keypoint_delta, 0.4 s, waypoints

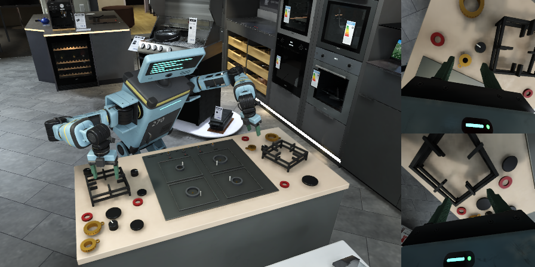R -410 817 1080, 0 100 0, 100 0 -2, 83. L 290 821 1484, 28 94 19, 58 -1 -81, 62. Base. Camera 1812, 0 49 87, 100 0 0

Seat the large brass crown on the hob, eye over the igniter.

R492531410507499538491501462 L498563500 B500500500
